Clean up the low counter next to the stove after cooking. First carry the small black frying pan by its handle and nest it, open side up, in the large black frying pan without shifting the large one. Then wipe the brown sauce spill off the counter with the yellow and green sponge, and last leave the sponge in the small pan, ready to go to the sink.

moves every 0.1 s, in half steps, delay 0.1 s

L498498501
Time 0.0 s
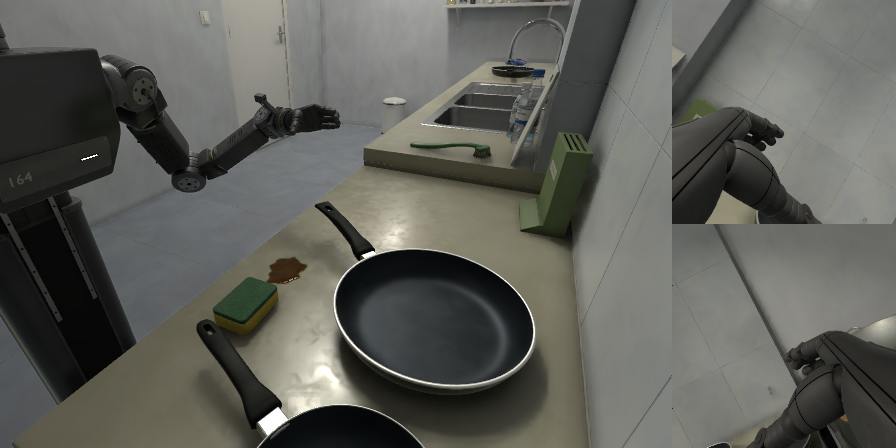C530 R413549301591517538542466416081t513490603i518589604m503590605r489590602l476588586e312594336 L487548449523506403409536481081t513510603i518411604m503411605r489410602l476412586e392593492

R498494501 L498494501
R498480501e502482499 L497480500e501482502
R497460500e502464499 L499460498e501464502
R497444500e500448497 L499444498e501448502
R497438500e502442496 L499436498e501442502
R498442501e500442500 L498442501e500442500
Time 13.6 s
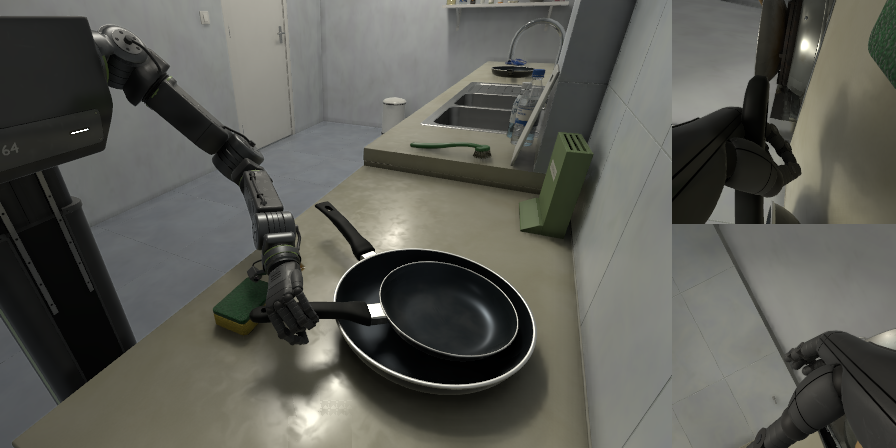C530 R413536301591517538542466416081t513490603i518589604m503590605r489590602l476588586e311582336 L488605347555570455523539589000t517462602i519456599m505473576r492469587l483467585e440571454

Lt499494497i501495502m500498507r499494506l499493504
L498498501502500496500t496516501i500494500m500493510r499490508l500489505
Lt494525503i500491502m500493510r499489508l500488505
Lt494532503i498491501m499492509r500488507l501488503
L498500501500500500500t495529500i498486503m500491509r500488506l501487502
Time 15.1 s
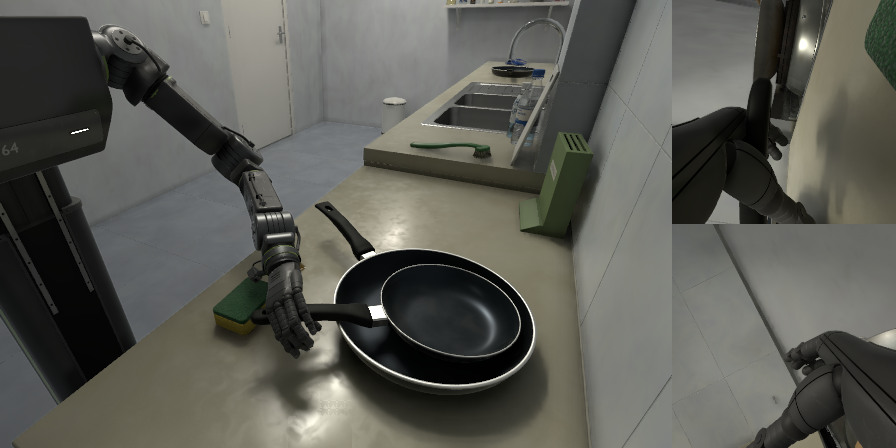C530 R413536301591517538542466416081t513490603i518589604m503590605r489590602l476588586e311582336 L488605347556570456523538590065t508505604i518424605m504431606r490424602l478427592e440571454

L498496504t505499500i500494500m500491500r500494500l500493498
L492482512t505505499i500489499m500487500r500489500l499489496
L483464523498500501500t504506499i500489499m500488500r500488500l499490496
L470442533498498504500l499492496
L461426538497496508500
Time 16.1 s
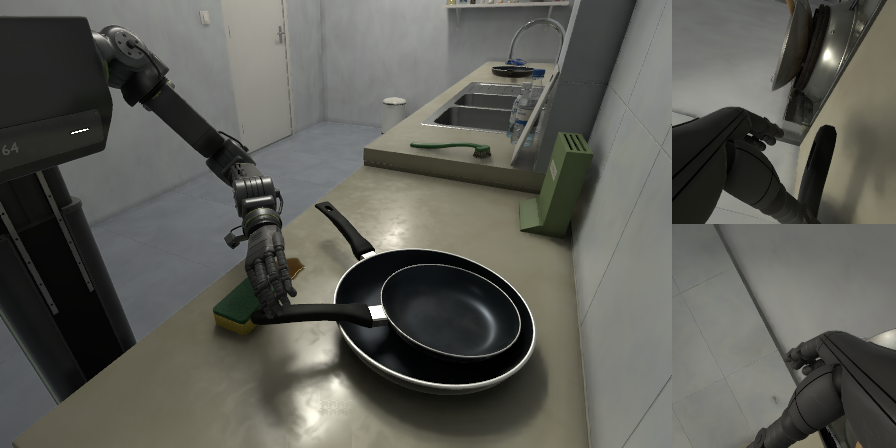C530 R413536301591517538542466416081t513490603i518589604m503590605r489590602l476588586e311582336 L478589353548576456509546589081t512511603i518411604m504411605r490410602l476412586e431578460

L474480522487474543500
L480490525487474543500
L482494528487474543500
L482498528487476543500
L482498528487476543500
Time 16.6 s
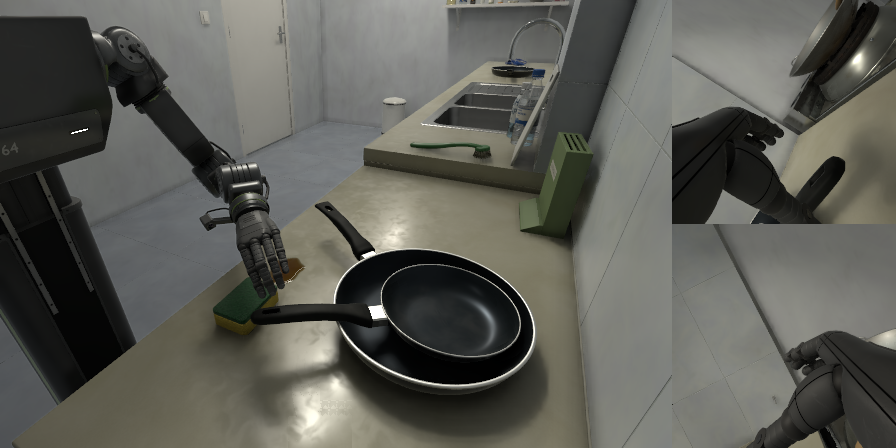C530 R413536301591517538542466416081t513490603i518589604m503590605r489590602l476588586e311582336 L473586356535583456483552584081t512511603i518411604m504410605r490410602l476412586e424582459

L483498530487476543500
L483498530485474541500
L483500530487474543500
L482500531487474543500
L482500531487476543500
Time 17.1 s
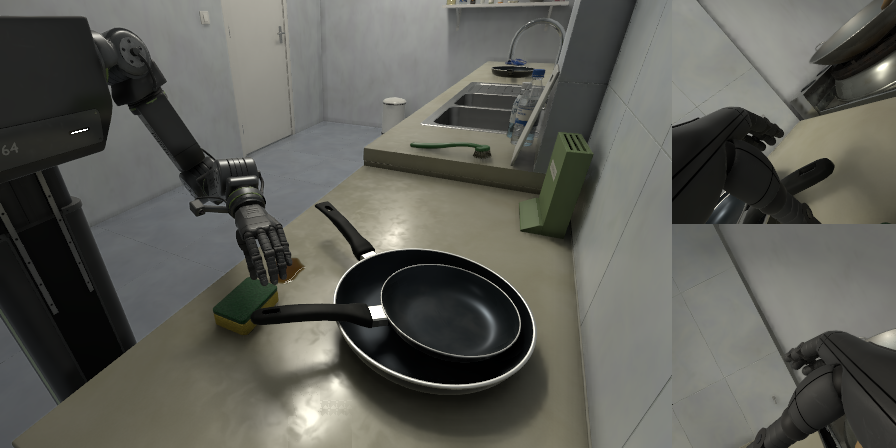C530 R413536301591517538542466416081t513490603i518589604m503590605r489590602l476588586e311582336 L470586361518586452456550574081t512511603i518411604m504410605r490410602l476412586e415587459

L482500531487476543500e459512501
L482504531487476543500e467508510
L480512532487474543500e464508513
L479522534487474543500e458510515
L479532537487474543500e457508524
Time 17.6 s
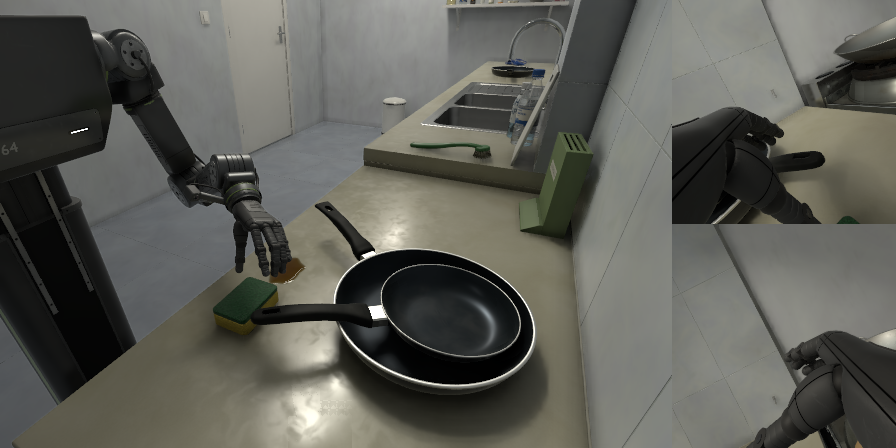C530 R413536301591517538542466416081t513490603i518589604m503590605r489590602l476588586e311582336 L466586367501584446431540561081t512511603i518411604m504410605r490410602l476412586e407589459

L479544537485476541500e459506532
L479552537487478540500e458504533
L480550532489482533500
L482544526492486525500
L489528518
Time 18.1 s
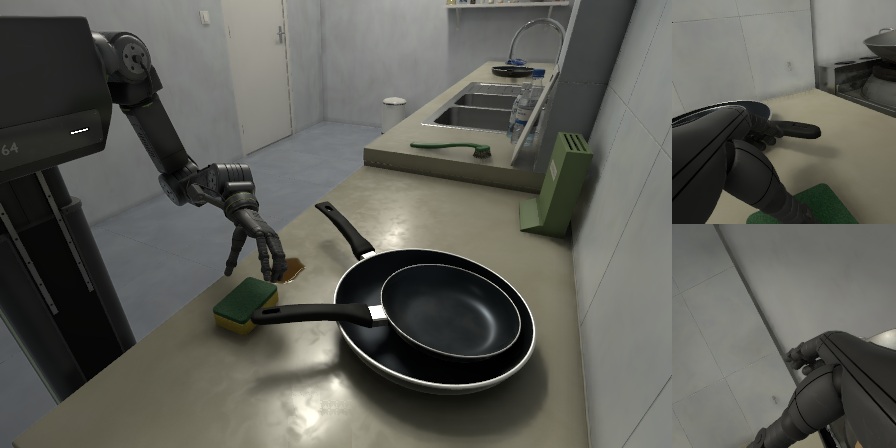C530 R413536301591517538542466416081t513490603i518589604m503590605r489590602l476588586e312582336 L461594373489577438414524546081t512511603i518411604m504410605r490410602l476412586e399590464

L492516509
L497506505498498504500
hold
hold
L498500501500500500500
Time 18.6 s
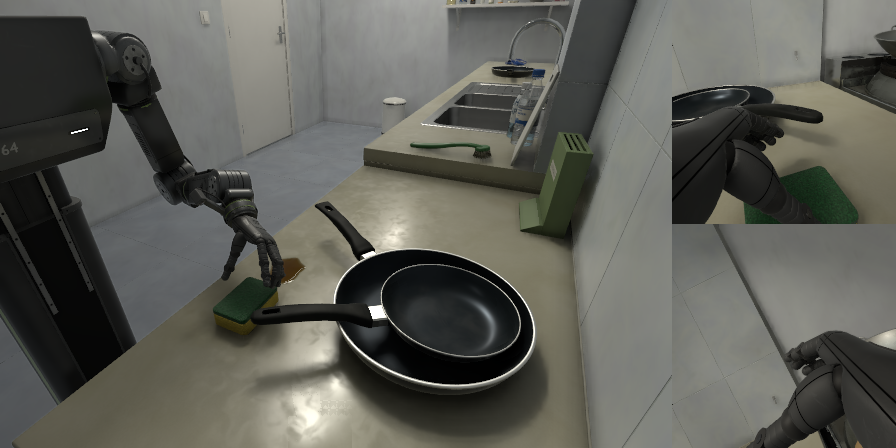C530 R413536301591517538542466416081t513490603i518589604m503590605r489590602l476588586e312582336 L460598375486575436411519542081t512511603i518411604m504410605r490410602l476412586e396590465

hold
hold
L496514498
L496530495
L495546494
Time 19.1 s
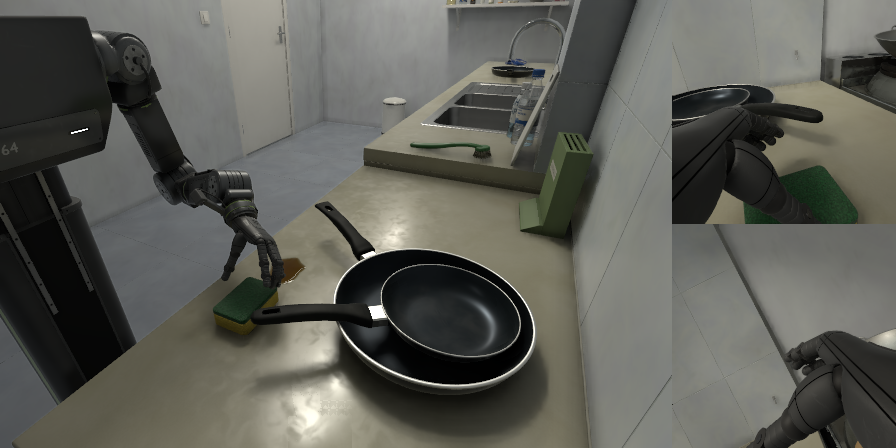C530 R413536301591517538542466416081t513490603i518589604m503590605r489590602l476588586e312582336 L460598375486575436411519542081t512511603i518411604m504410605r490410602l476412586e396590465

L495552494
L495552494
L495548494
L496534495
hold
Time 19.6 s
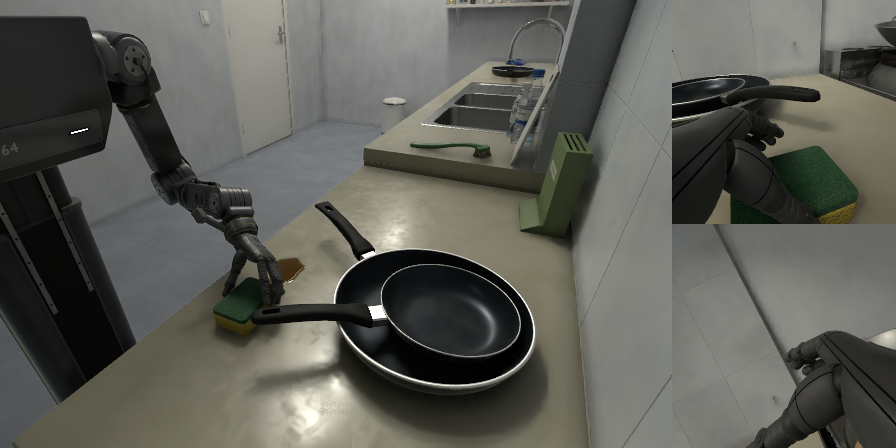C530 R413536301591517538542466416081t513490603i518589604m503590605r489590602l476588586e312582336 L459608373486575436411519542081t512511603i518411604m504410605r490410602l476412586e394591465

L498508501
hold
hold
hold
Lt499493501i500508501m500506500r500506500l500504502
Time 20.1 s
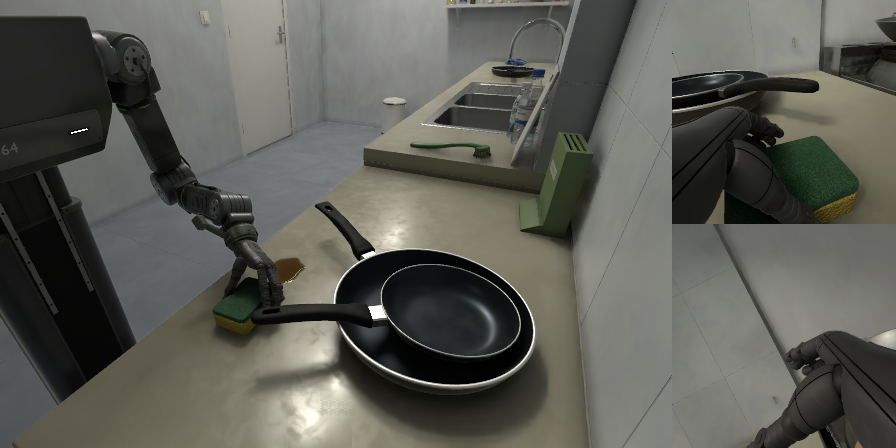C530 R412536301591517538542466416081t513490603i518589604m503590605r489590602l476588586e311582336 L459610373486575436411519542081t513511603i518411604m504410605r490410602l476412586e394591465

Lt500487501i500514501m500511500r500511500l501508504
Lt500487501i500514500m500512500r500512500l501508504
Li500512500m500512500r500511500l500506503
Lt499499501i500506500m500512500r500512500l500508503
Lt499507499i500506500m500505500r500505500l500511502
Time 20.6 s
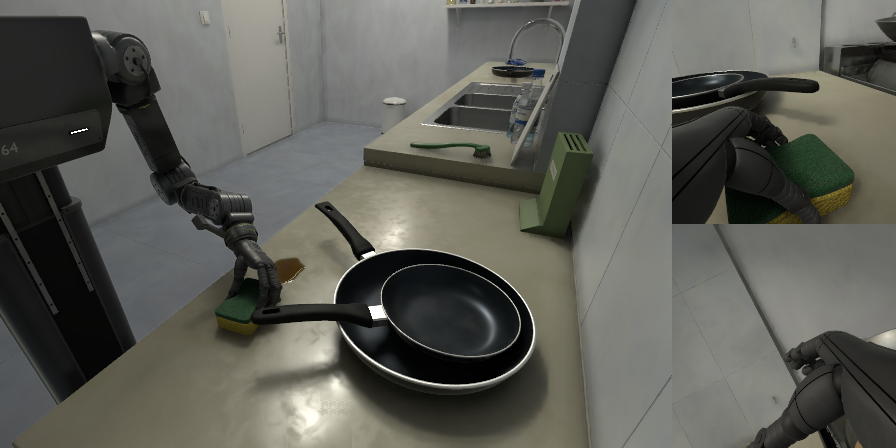C530 R412536301591517538542466416081t513490603i518589604m503590605r489590602l476588586e311582336 L459610373486575436411519542063t514501606i518426605m504425605r490425602l476421590e394591465

Li500506500m500505500r500505500
Lt499493501i500503500m500502499r500505500l500506500
Lt499475502i499509500m500505499
Lt500462499i499516498m500508498
Lt501460496i499518497m500510498r500503500
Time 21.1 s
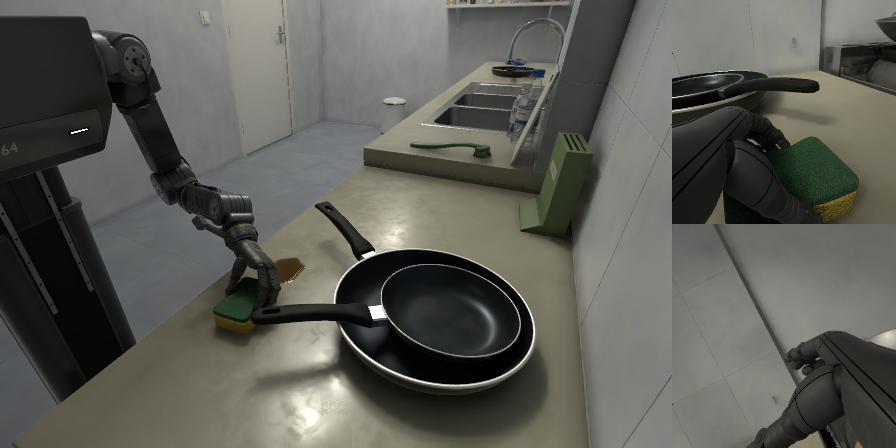C530 R413536301591517538542466416081t513490603i518589604m503590605r489590602l476588586e312582336 L459610373486575436411519542059t514502605i518431605m504431605r490432602l477432592e394591465

Lt501466493i500517496m500510498r500505500l500504500
Lt500471491i500516496m500511498r500508500l501507500
Li500519496m500516498r500513500l501512500
Lt498488496i500513498m500512499r500515499l501514500
Lt497493498i500510499m500509500r500513499l501512500
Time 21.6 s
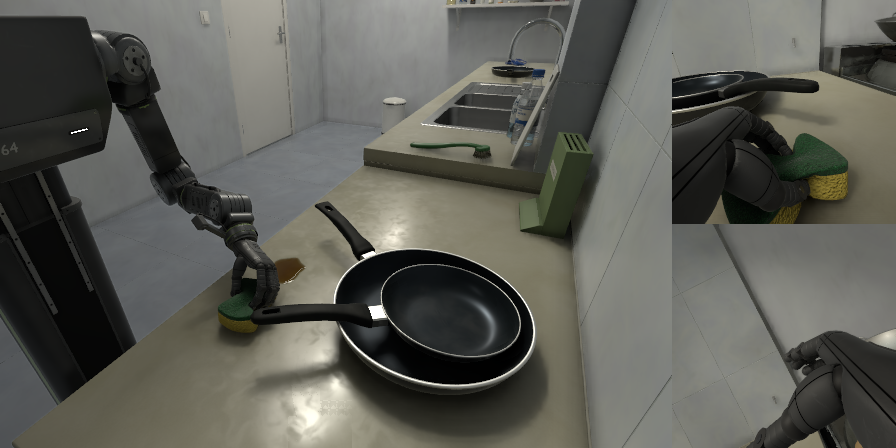C530 R412536301591517538542466416081t513490603i518589604m503590605r489590602l476588586e311582336 L459610373486575436411519542025t516479604i517443604m503441604r490438603l476437592e394591465

Lt497494499i500507500r500504499l501501500
Lt497493499i500506500m500504500r500503499l501502499
Lt497492499i500505499
Lt497492499r501503499l501501500
L501488510500494500500t498492499i500504499
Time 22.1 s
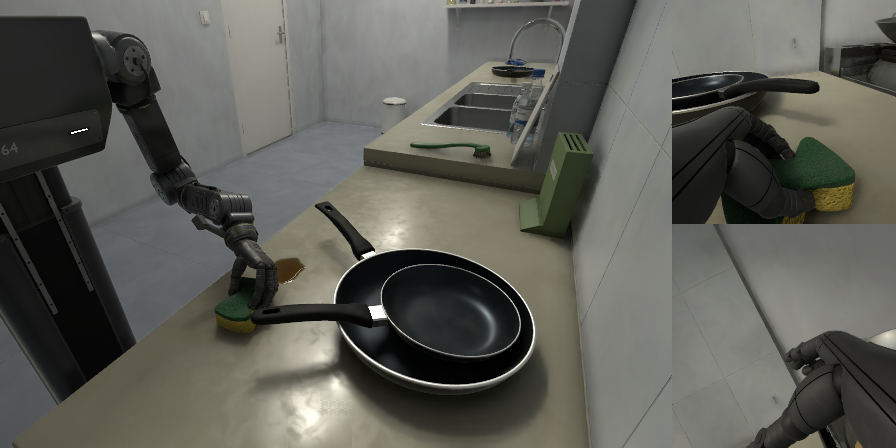C530 R412536301591517538542466416081t513490603i518589604m503590605r489590602l476588586e312582336 L459610373486575436411519542034t515491605i517444606m503445606r489444603l476443592e394591465

L505472522500488500500e487500506
L512464542500476500500t498491499r500502499e475498514
L519466560500464500500t498490500i500504499m500503499e464498520
L524478574500454500500e457496524
L526490580500450500500r500501499e453496525
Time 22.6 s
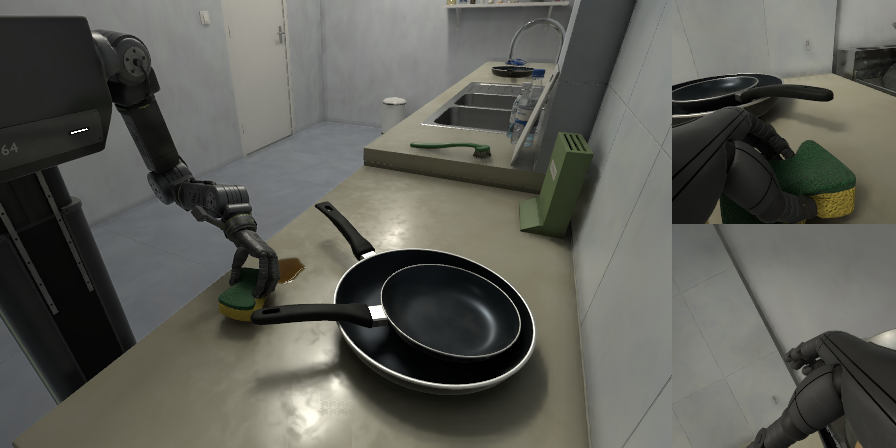C530 R413536301591517538542466416081t513490603i518589604m503590605r489590602l476588586e311582336 L461606378492575435407519533038t515495604i517444606m503445606r489444603l477442592e391590467

L528498582500448500500i500503499e455494525
L526502580500450500500t498488500e459494522
L523502570499456498500r500501500e465494514
L518502555499464498500e472496508
L511502535r500501500
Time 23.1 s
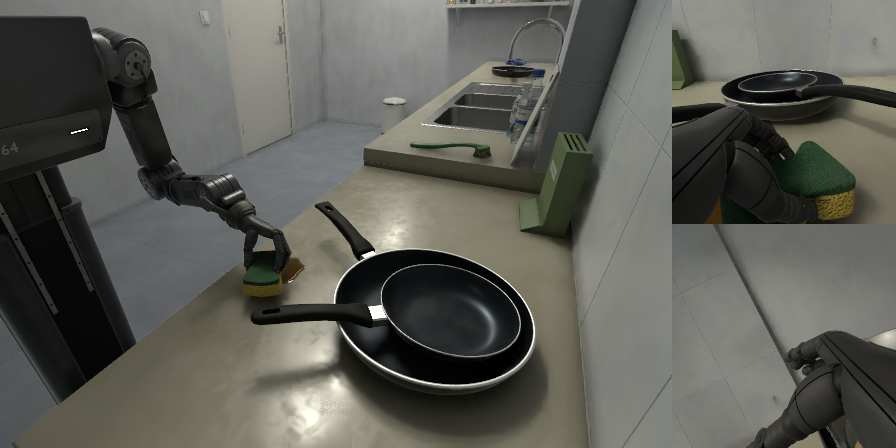C530 R412536301591517538542466416081t513490603i518589604m503590605r489590602l476588586e312582336 L466605392513575435402519502040t514497605i518444606m503445606r489443602l477442592e383589471

L507500520500486500500
hold
hold
hold
hold
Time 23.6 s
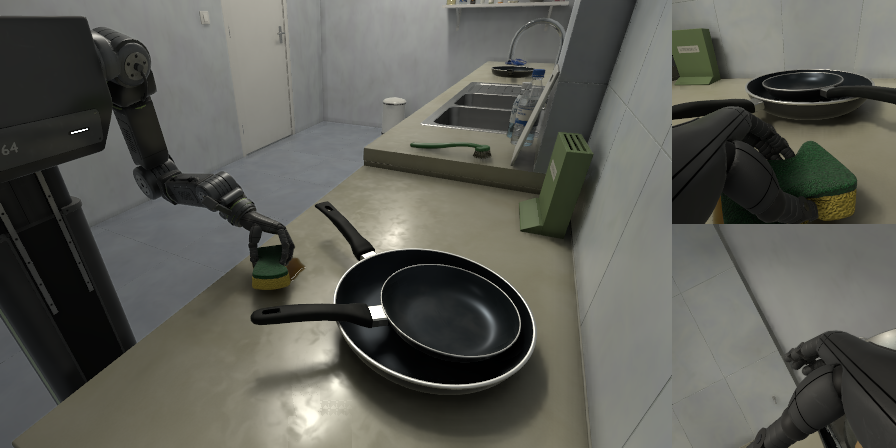C530 R412536301591517538542466416081t513490603i518589604m503590605r489590602l476588586e312582336 L468605397520575437402519491040t514497605i518444606m503444606r489442603l477442592e380589471

L501512502
L504526502
L505536509
L504536520
L500524540
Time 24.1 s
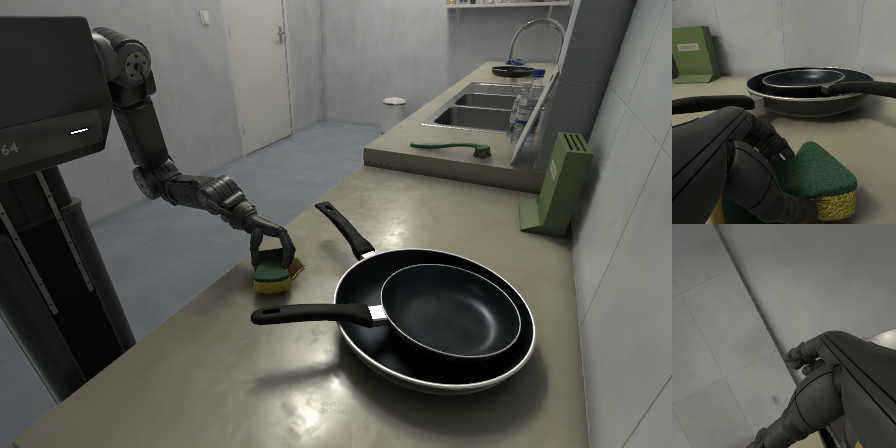C530 R412536301591517538542466416081t513490603i518589604m503590605r489590602l476588586e312582336 L469608397520575437402519491040t514497605i518444606m503444606r489442603l477442592e380589471

L498514559
L498508572
L505506577
L525506566
L546504550
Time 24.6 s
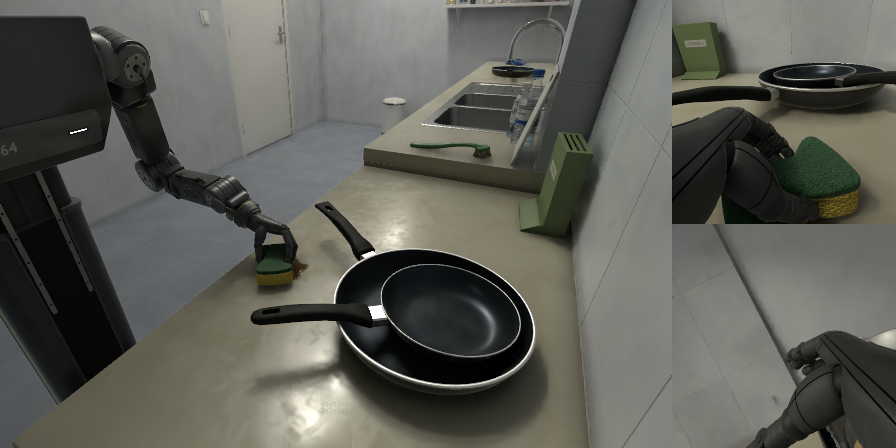C530 R412536301591517538542466416081t513490603i518589604m503590605r489590602l476588586e311582336 L469611406520575437402519491041t515497605i518443606m503444606r489442603l477442592e379586480

L563504528
L570502506
L560502478
L544502452e549516458
L528502434
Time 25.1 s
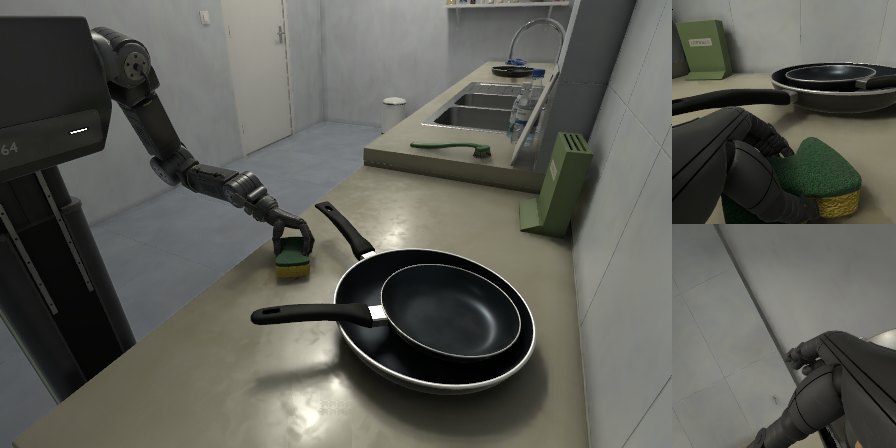C530 R412536301591517538542466416081t513490603i518589604m503590605r489590602l476588586e312582336 L479611411520575437402519491041t515497605i518443606m503444606r489443603l477442592e388585484

L516498426
L510478434
L509454445
L526426457502500499500
L546410461503500500500
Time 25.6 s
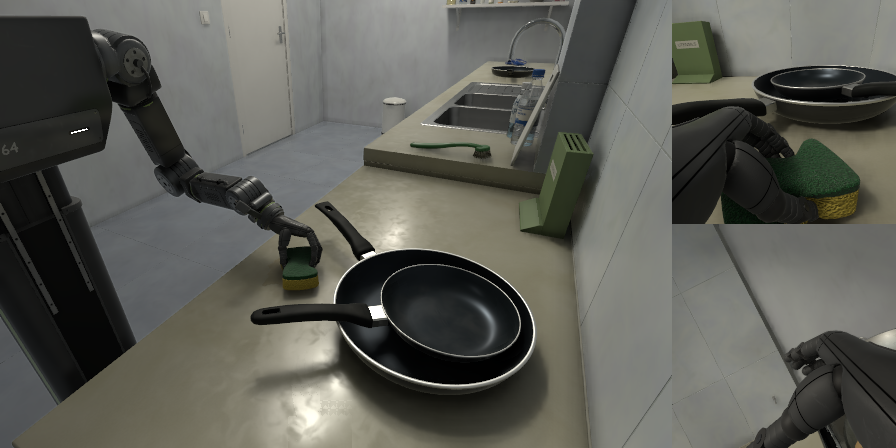C530 R412536301591517538542466416081t513490603i518589604m503590605r489590602l476588586e312582336 L483609400520575437402519491041t514497605i518443606m503444606r489442603l477442592e393589474

L571404457504500499500
L590408452506500500500
L601412448507500499500
L599418450
L584432457504500499500
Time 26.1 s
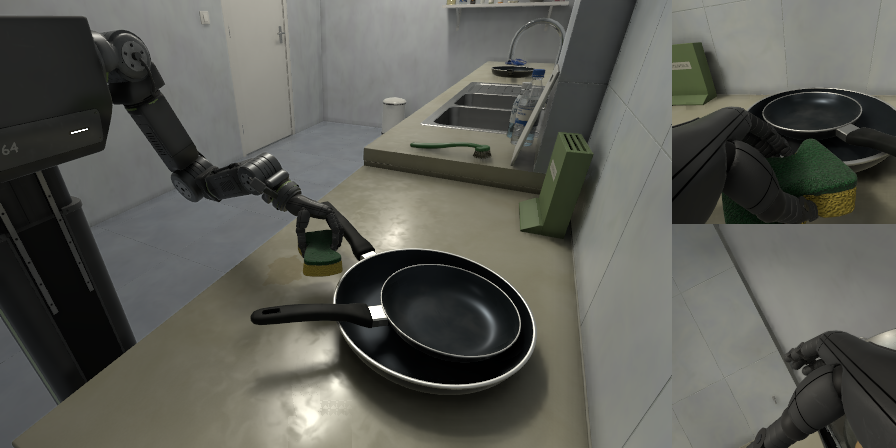C530 R413536301591517538542466416081t513490603i518589604m503590605r489590602l476588586e312582336 L496592391520577439402519492040t514497605i518443606m503444606r489442603l477442592e410587464

L564448467
L538466480503500500500
hold
hold
hold
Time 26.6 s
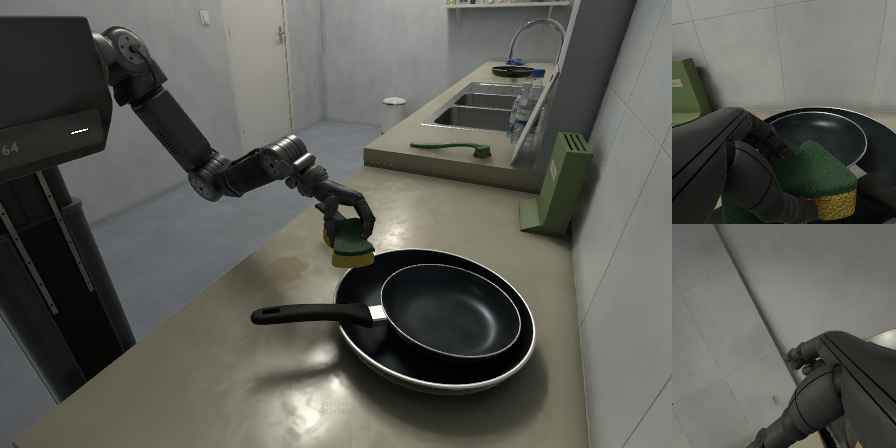C530 R413536301591517538542466416081t513490603i518589604m503590605r489590602l476588586e311582336 L508583385520579441402519493040t514497605i518443606m503444606r489442603l477442592e424583455

hold
L519498492500498500500
L541496481500496500500
L574496463502494499500e554466449
L598496448503492500500e576446441
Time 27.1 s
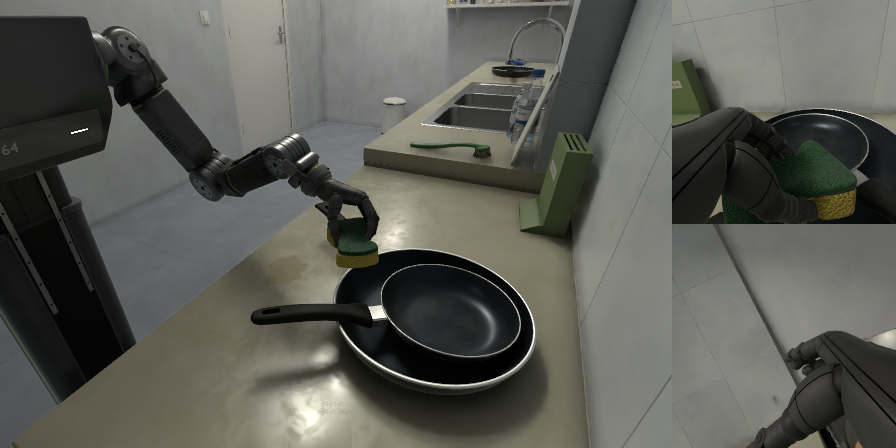C530 R412536301591517538542466416081t513490603i518589604m503590605r489590602l476588586e311582336 L512582383520579442402519492040t514497605i518443606m503444606r489442603l477442592e427581452

L618498439503490500500e592424435
L627502434503488500500e599406431
L624518439504488499500e587402423
L611538448503488497500e569406415
L582568464
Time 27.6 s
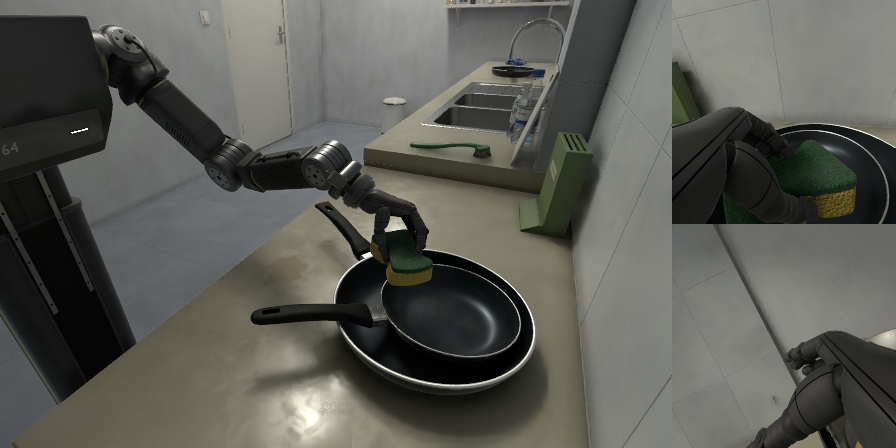C530 R413536301591517538542466416081t513490603i518589604m503590605r489590602l476588586e311582336 L532584373523580444403518487040t514497605i518443606m503444606r489442603l477442592e442568441

L553590476502494499500
L528600487
L513596494
L507578499
L500556503e518418432
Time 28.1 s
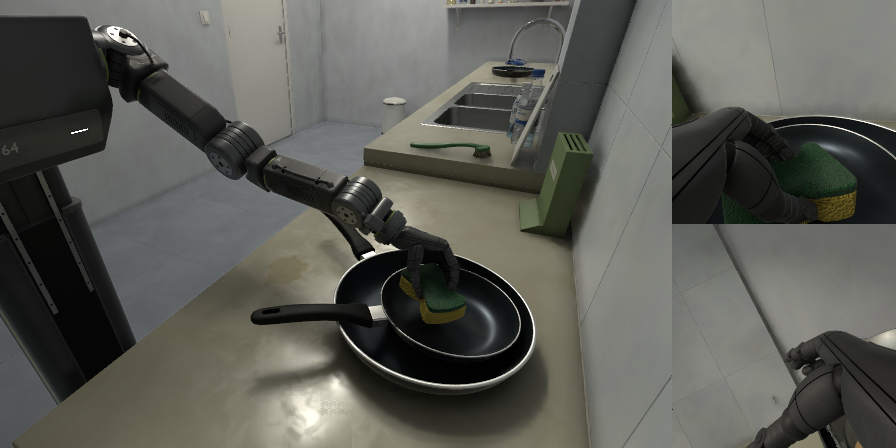C530 R413536301591517538542466416081t513490603i518589604m503590605r489590602l476588586e311582336 L544601367525580446403519483040t514497605i518443606m503444606r489442603l477442592e448554425

L494532502e513430447
Le507456468
hold
L494502505
hold
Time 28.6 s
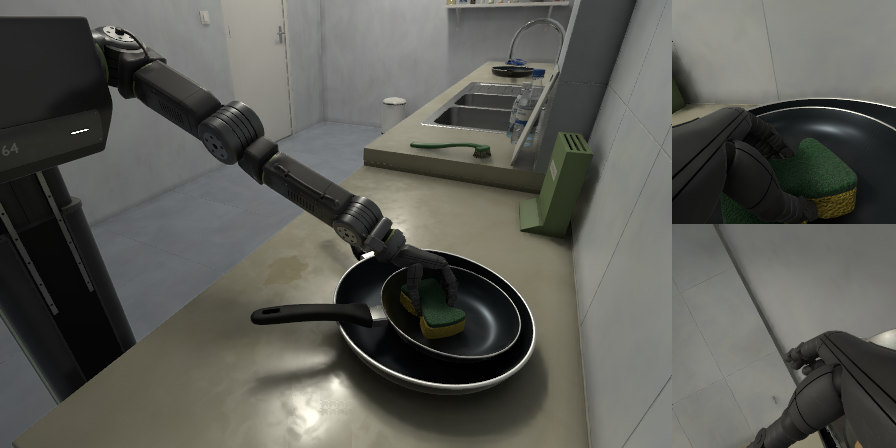C530 R412536301591517538542466416081t513490603i518589604m503590605r489590602l476588586e311582336 L544606367525580446403519483040t514497605i518443606m503444606r489442603l477442592e450545419

hold
hold
hold
Lt498489500i500504500l500501499
Lt498495501i500495502m500495501r500494501l500493500
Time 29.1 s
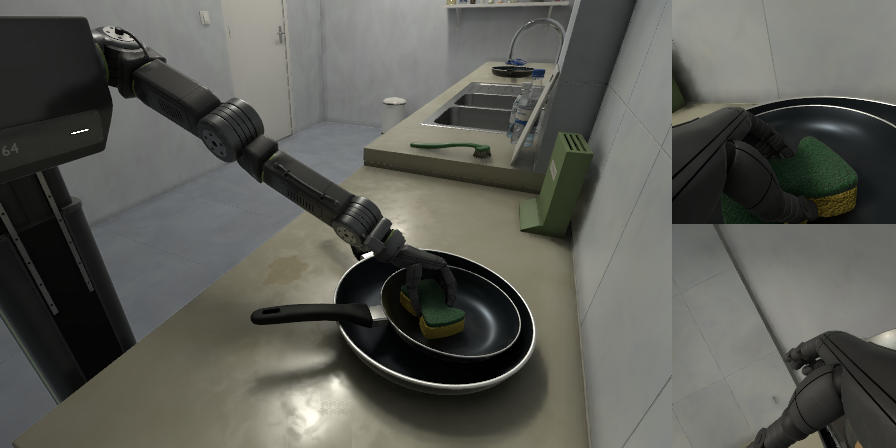C530 R413536301591517538542466416081t513490603i518589604m503590605r489590602l476588586e311582336 L544607367525581446403519483040t514496605i518443606m503444606r489442603l477442592e450544418

Lt498506501i500483502m500482502r500482502l499482499
Lt499512499i500472498m500471499r501478501l498475495
Lt499511498i500475496m501477498r501477498l500482495
Lt499508497i500483495m501483497r500484497l502488494
Lt499503499i500495498m500493498r500492498
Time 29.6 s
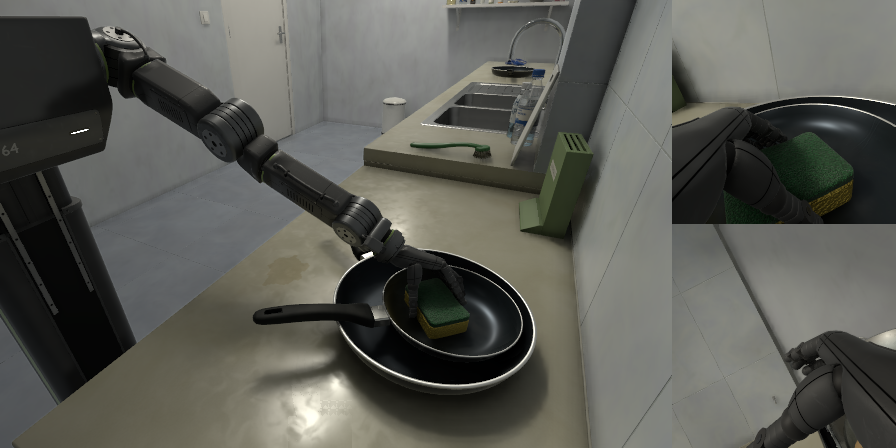C530 R413536301591517538542466416081t513490603i518589604m503590605r489590602l476588586e311582336 L544607367525581447403519483081t513509604i518412605m503414606r490415603l475415588e450544418

Li500499500m500498499l501498499
hold
hold
hold
hold
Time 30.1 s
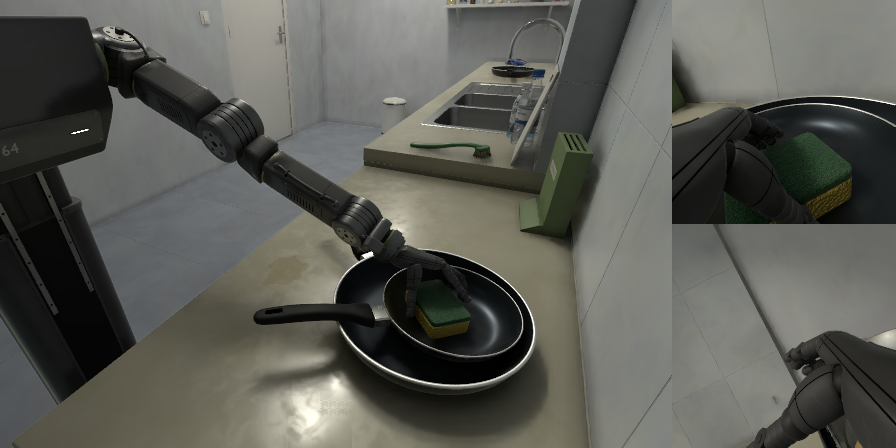C530 R413536301591517538542466416081t513490603i518589604m503590605r489590602l476588586e311582336 L544607367525581447403519483081t512511603i518411604m503410605r490410602l477412586e450544418

hold
hold
hold
hold
hold
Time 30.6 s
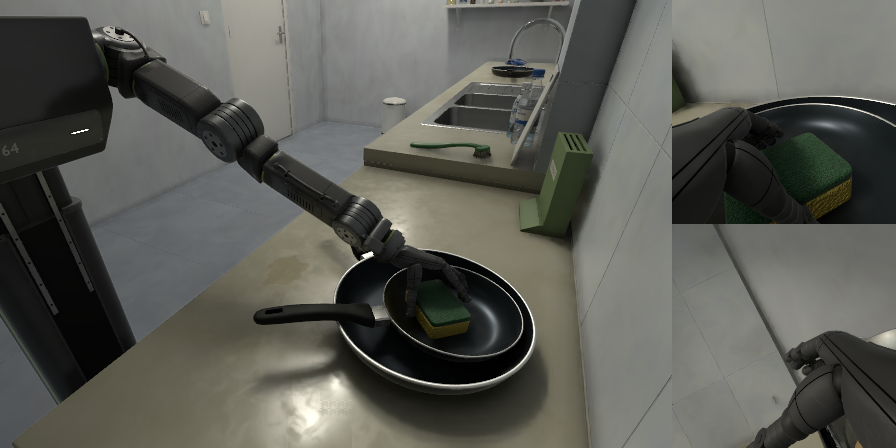C530 R413536301591517538542466416081t513490603i518589604m503590605r489590602l476588586e311582336 L544607367525581446403519483081t512511603i518410604m503410605r490410602l477412586e450544418

hold
hold
hold
L498496501e496518511
L498482501e487560540
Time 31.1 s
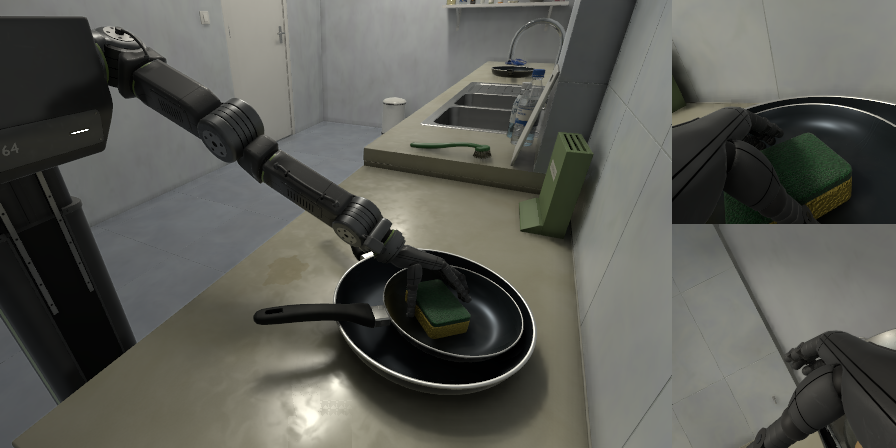C530 R413536301591517538542466416081t513490603i518589604m503590605r489590602l476588586e311582336 L544607367525581446403519483081t512511603i518410604m503410605r490410602l477412586e450544418

L498464504e484582561
L491442508
L482420510
L468402514
L451392523
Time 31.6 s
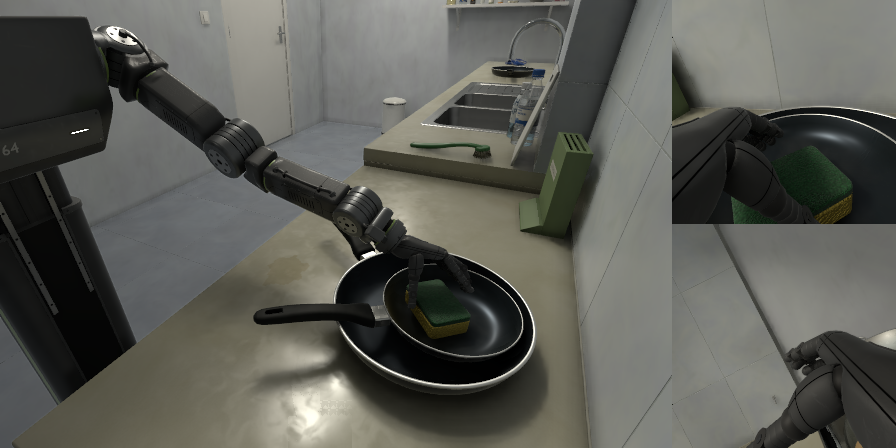C530 R413536301591517538542466416081t513490603i518589604m503590605r489590602l476588586e311582336 L544600368525581447403519483081t512511603i518410604m503410605r490410602l477412586e447557428

L433390536e482554587
L420394545e482546589
L419406543
L430426536
L450448524
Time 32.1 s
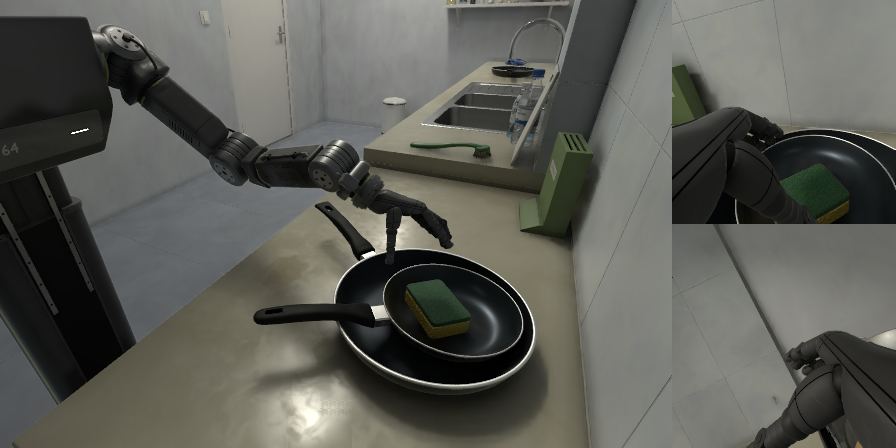C530 R413536301591517538542466416081t513490603i518589604m503590605r489590602l476588586e311582336 L532581374526581447403519482081t512511603i518410604m503410605r490410602l477412586e443567443

L472468513
hold
hold
hold
hold
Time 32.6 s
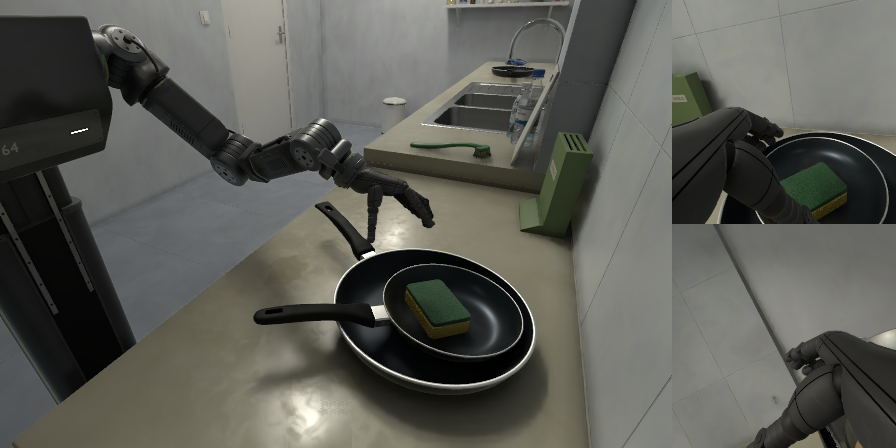C530 R413536301591517538542466416081t513490603i518589604m503590605r489590602l476588586e311582336 L526574377525581447403519483081t512511603i518410604m503410605r490410602l477412586e442569448

hold
hold
hold
hold
hold
